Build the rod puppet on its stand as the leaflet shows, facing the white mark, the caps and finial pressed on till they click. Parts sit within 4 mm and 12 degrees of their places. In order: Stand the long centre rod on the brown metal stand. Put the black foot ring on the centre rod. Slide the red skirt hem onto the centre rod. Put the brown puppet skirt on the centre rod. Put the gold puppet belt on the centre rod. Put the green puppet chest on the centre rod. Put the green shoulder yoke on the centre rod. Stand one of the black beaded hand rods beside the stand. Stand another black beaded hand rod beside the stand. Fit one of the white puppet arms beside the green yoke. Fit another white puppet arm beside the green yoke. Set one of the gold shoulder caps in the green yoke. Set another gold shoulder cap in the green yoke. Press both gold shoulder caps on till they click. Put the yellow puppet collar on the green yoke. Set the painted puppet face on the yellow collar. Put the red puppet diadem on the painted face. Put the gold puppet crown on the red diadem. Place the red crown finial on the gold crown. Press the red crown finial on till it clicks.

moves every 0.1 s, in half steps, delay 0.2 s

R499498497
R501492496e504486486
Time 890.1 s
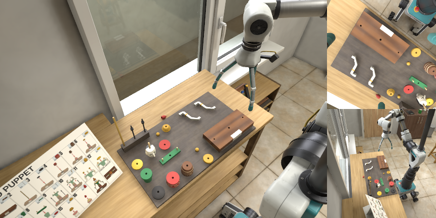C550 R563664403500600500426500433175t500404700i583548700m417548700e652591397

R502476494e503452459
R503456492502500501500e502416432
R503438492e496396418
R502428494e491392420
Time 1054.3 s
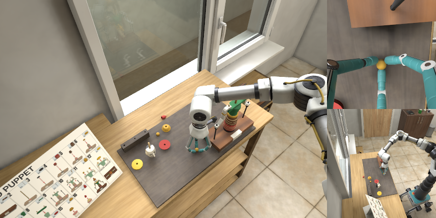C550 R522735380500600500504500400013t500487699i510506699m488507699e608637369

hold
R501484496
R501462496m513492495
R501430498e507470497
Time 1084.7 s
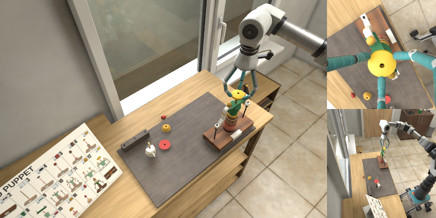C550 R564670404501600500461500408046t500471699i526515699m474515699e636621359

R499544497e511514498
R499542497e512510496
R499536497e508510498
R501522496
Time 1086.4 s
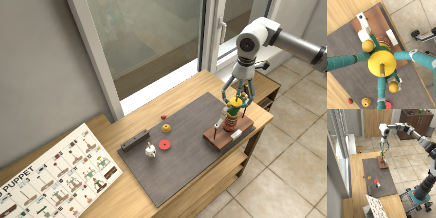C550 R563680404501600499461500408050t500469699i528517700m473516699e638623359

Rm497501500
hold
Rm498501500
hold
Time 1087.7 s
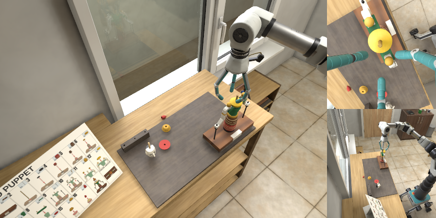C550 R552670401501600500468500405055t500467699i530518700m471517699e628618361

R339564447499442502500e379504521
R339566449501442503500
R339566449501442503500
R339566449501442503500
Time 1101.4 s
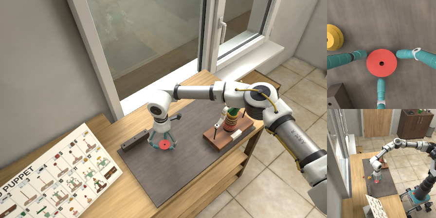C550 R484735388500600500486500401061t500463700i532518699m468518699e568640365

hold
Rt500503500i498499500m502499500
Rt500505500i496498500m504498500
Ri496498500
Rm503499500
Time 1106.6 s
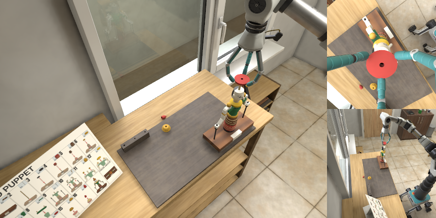C550 R563650404500600499452499412051t500468699i528517699m472516699e631611358

hold
hold
hold
R501512496
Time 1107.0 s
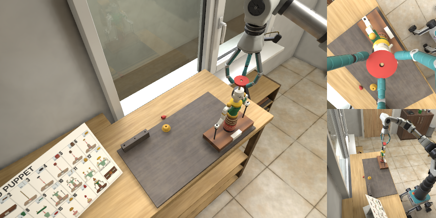C550 R563651404500600499452499412051t500468699i528517699m472516699e632611358

R501526496
R501538496
R501542496
R499536494
R499528494
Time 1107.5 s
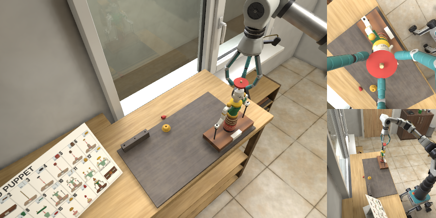C550 R563656404500600499453499412051t500468699i528517699m472516699e633614358

hold
R501506496
hold
hold
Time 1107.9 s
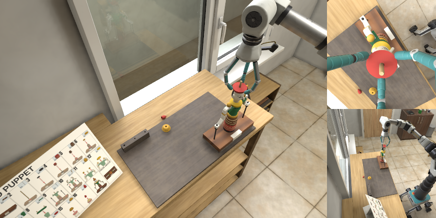C550 R563660404500600499452499412051t500468699i528517699m472516699e634616358

hold
Rt500498501i501500501m500501501
Rt500488503i514507504m487508504
Rt500466504i532518504m472516504
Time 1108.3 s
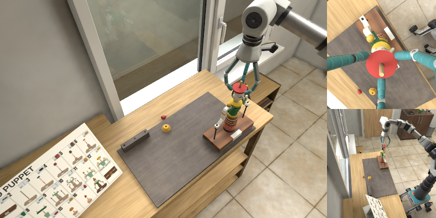C550 R563660404500600499452499412052t500468699i528517699m472516699e634616358

Rt500450501i539523501m454526500
R499498497t500454496i537522496
Rt500475496i523514496m476513496
Rt500490498
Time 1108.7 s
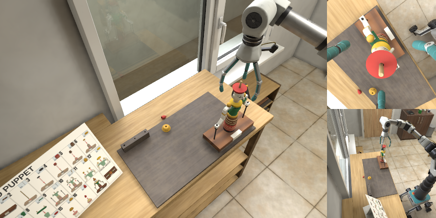C550 R563660404500600499452499412144t500421703i566538703m432540703e634616358

Rm495503499
hold
R498486496t500506500i496497500m505498500
R495466497t500512500i491494500m510494500
R474456500501498503500t500511500i491494500m509495500
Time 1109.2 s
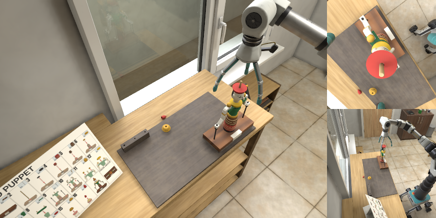C550 R563661404500600499452499412175t500404700i583548700m417548700e634616358

R441462502501494503500t500511499i491495499m509495499
R407494506500490500500t500511500i491495500m509495500
R384538510501486498500t500512500i491495500m509495500e410486524
R372574512501482498500t500513500i490494500m510494500e407500525
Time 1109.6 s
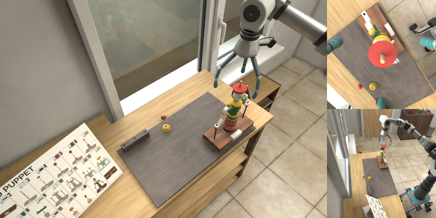C550 R556655405499600499455499411143t500423699i568539700m432539700e627612360

R370594512502482501500t500512500i490495500m509494500
R370600512501480503500t500512500i490495500m509494500
R370604513501480503500t500512500i490494500m510494500
R370606513502480501500t500512500i490494500m510495500
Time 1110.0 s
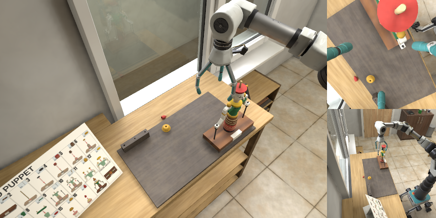C550 R536668407500600499464499407112t500440699i555532700m444532700e612612364

R370606513503480502500t500512500i490494500m510495500
R371604511503480502500t500512493i490494500m510494500
R371604511503480502500t500512482i490494494m510494496
R374608510502482501500t500509479i490494483m510494485
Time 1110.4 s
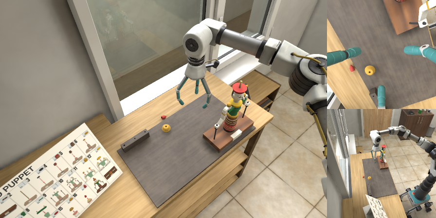C550 R515685410500600499474499403080t500457697i542524700m458524700e593618367

R378614511502482501500i490494473m510494474
R394622509502486501500t500503490i497498487m503498487
R415626506503490502500t500502494i498499490m502499488
R438624503503494502500t500504497i498499500m503499500
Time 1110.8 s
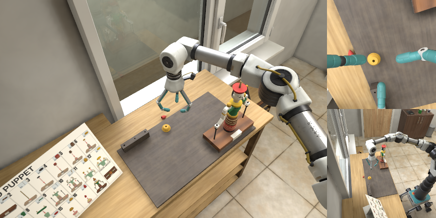C550 R495704412501600499484499401053t500467675i528516675m471516677e571628365

R458614501t500500499i499500496m501499495
R477596499m500500497
R488576500
R495550497
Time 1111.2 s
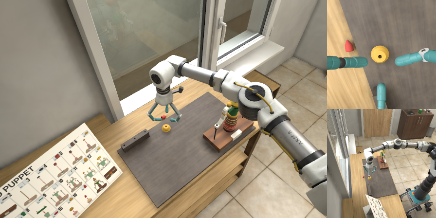C550 R487723413500600499487500401050t500468671i527516672m473515672e561640363

R499526497
hold
hold
hold
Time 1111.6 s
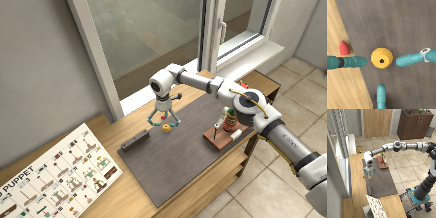C550 R486729413500600500487500401050t500468671i527516671m473516671e559643362

hold
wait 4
R502518494
R502538494
R502560494
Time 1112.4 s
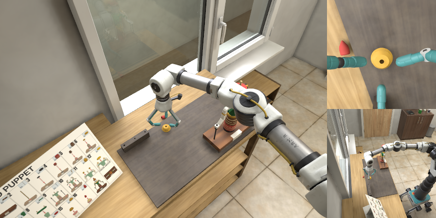C550 R486730413500600500487500401050t500468671i527516671m473516671e560644362

R501566496
R501558496
R501544496
R501524496
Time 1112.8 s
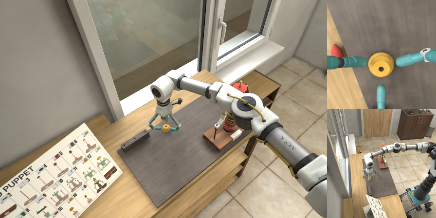C550 R486740413500600500487500401050t500468671i527516671m473516671e558649361

hold
hold
hold
Rt500506497i495497496m505497496
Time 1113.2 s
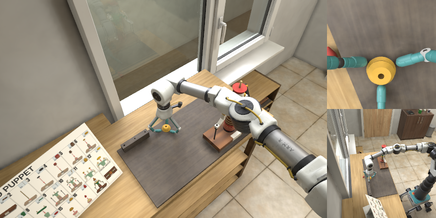C550 R486743413500600500487500401050t500468671i527516671m473516671e557651361

Rt500510497i491494496m509495496
Rt500503499i497498499m503498499
Rt500503498i496497498m504497498
Rt500505496i492495496m507496496
R501498498m507496497
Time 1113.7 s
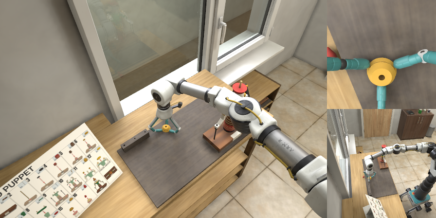C550 R486743413500600500487500401041t500473668i523514669m477513669e557651361

Rt500510496i489494495m511494495
hold
R501484496
R501460496t500508497
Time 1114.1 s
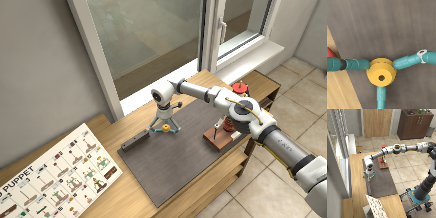C550 R486744413500600500487500401038t500475667i522513667m478513667e557652361

R513430494
R539402492500504500500e557434526
R568382487500506500500
R594368485500512500500
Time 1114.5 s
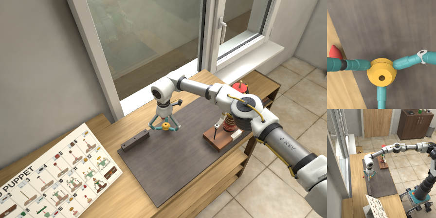C550 R488735413500600500486500401038t500475667i522513667m478513667e561646363

R609362480498514499500
R614360479498516499500
R617358479498518499500
R617358479498520499500
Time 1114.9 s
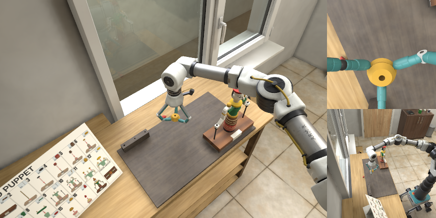C550 R503715411499600501480501402038t500475667i522513667m478513667e582631368

R617358479498520499500
R617358479497520498500
R616358480497520498500
R617358481497520498500e597456476
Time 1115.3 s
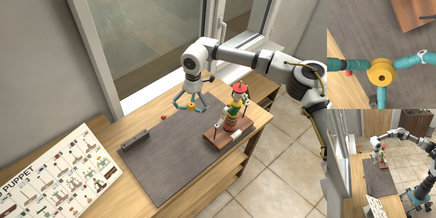C550 R522693408499600501469501405038t500475667i522513667m478513667e603621367

R616360480498518499500
R613364481498516499500
R603374482499516497500
R592390484499514497500
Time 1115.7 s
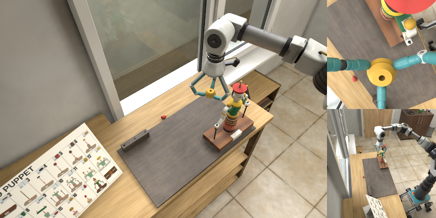C550 R540671406499600501460500409038t500475667i522513667m478513667e618614363

R575414485499512497500
R561438487
R543462490
hold
